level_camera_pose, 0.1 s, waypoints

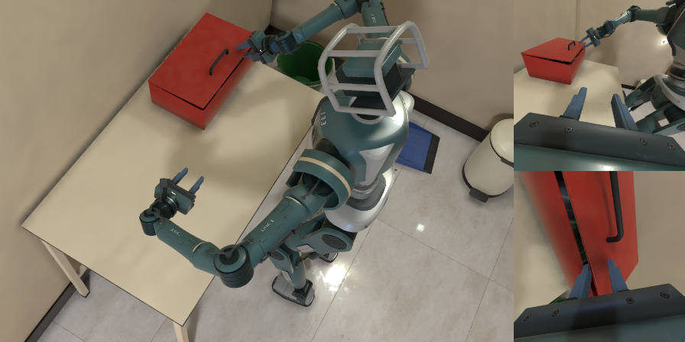R 63 1607 1342, -66 67 35, -58 -75 32, 30. L -87 1525 786, 47 29 83, 87 1 -49, 45. Base. Camera 1758, 6 88 47, 100 -7 0
R516902586434567535442425532030 L478881446547529583587501451045 B500500500

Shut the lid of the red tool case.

R517903585435567536441426531030
